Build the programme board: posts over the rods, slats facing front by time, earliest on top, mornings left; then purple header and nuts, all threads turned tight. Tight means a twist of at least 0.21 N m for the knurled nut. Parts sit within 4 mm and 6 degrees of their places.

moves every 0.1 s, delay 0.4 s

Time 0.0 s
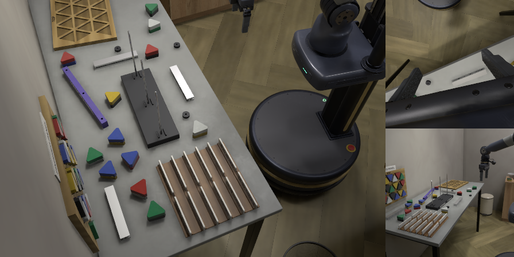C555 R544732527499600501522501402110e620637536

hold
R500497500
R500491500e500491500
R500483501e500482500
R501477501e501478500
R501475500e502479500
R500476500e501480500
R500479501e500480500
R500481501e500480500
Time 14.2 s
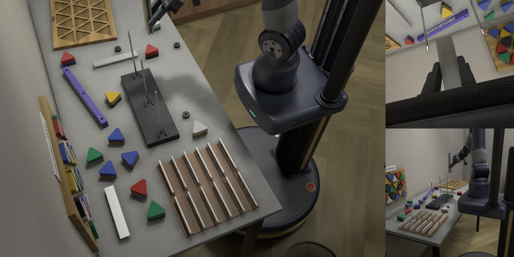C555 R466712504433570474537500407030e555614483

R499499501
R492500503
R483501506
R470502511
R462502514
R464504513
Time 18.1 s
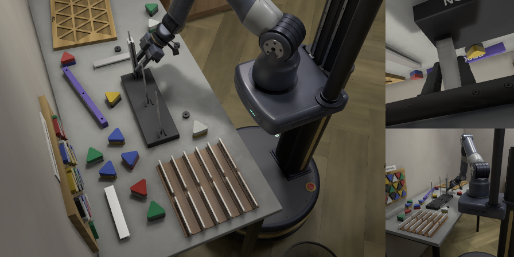C555 R446774512433569474537500407030e507653513

hold
hold
R502497500
R508491502
R516483505500500499500
R526473504501501496500
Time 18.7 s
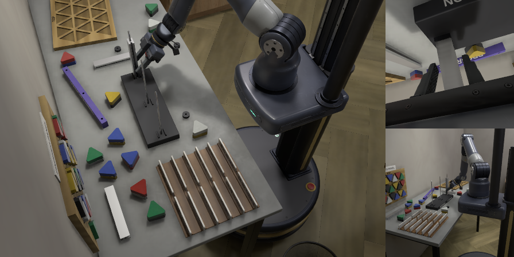C555 R446774512433570474537500407046e507653513

R533465500503502493500
R537462492504502490500
R538463485505503486500
R537464482505503484500
R535465482505503484500
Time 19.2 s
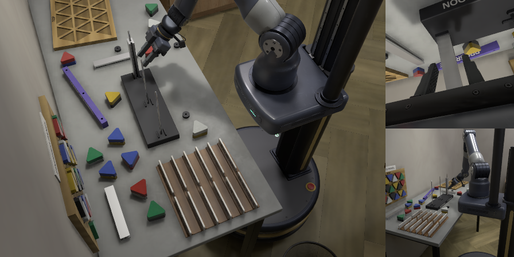C555 R455765514435572476536500407046e513646512

R534465483505503484500
R533466483505503484500
R533467480504504484500
R533468475504505482500
R530470470505506481500
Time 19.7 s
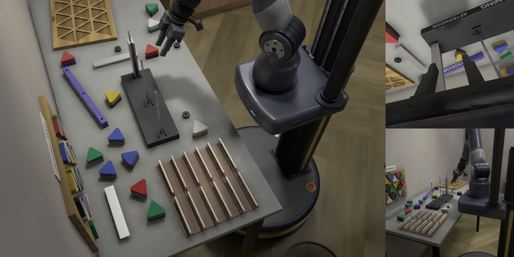C555 R474746505455588486530500405046e535623494

R525474467505507482500
R519480461503508483500
R514485455502509483500
R507491451502510483500
R501496447501511484497
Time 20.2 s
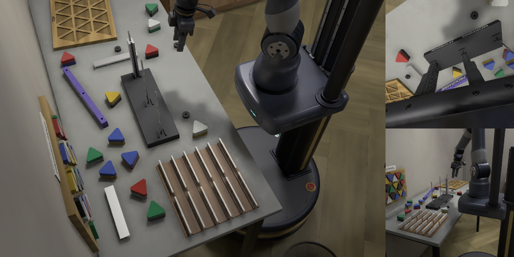C555 R491729492484599497521500402046e557613476

R495502445500511486500
R491506445499511487500
R489509445499510488500
R489509444499511489500
R489509445498511489500
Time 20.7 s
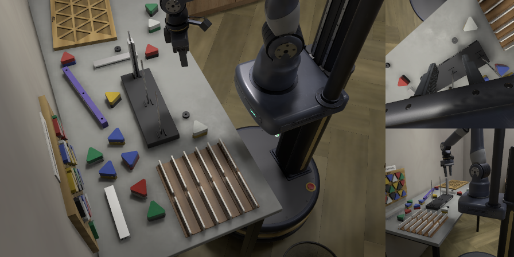C555 R495723467513599501503501400046e556613471

R488509445497511489500
R488509445497510489500
R488509444497511489500
R488509446496511490500
R487510445496511490500
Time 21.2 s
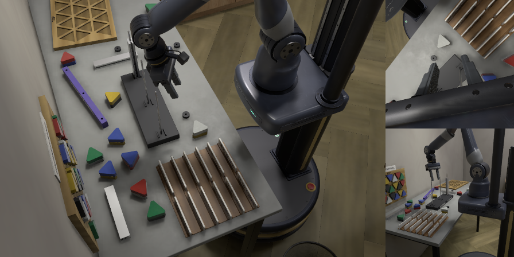C555 R489728438533594495483501401043e536620461

R486513445496512491500
R484516448495513491500
R482519451495514492500
R479523452496516493500
R477527456496517495500
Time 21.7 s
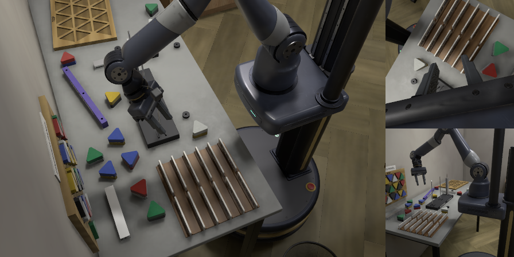C555 R481733409548586482464501407043e518632449

R474532459496518495500
R473534465496518497500
R472538468496519498500
R471538471497519498500
R470540473498519498500
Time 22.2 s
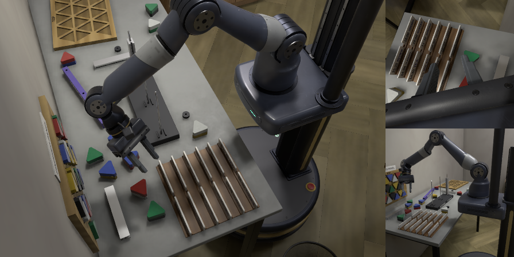C555 R470745384550578463440501420043e504650438

R470540474498519499500
R471539475497519500500
R477535481498515500500
R486529488499510500500
R494518495
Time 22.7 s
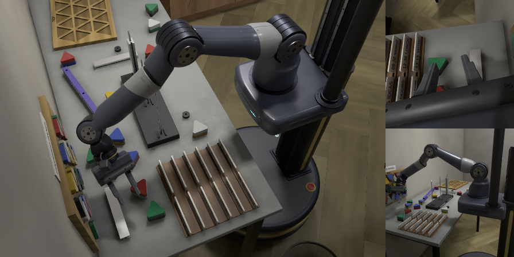C555 R454765368538574444417501445043e494672432

R499507499499502501500
hold
hold
hold
hold
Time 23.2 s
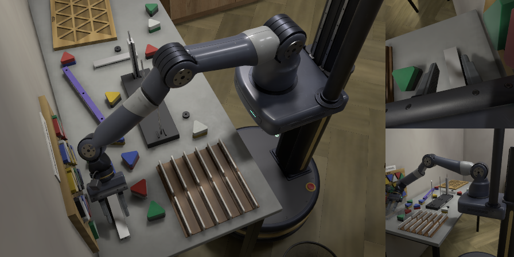C555 R445780360527572436408500462043e491689429

hold
R501499502
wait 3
R500505500
R500512499
R500518499500499499500
R500520500
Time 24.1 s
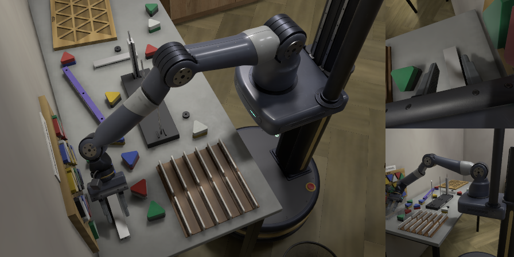C555 R445780360526572436407500462043e491688430

R501519501
R501513501
R501507501
hold
R500499501
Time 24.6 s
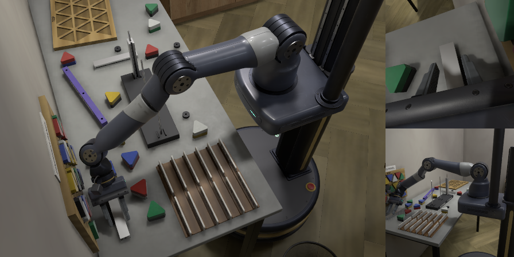C555 R445787360528572436408501461043e490696429

R500499501500500500460
R500499501500500500460
R501499501500500501462
hold
R501499501500500500500
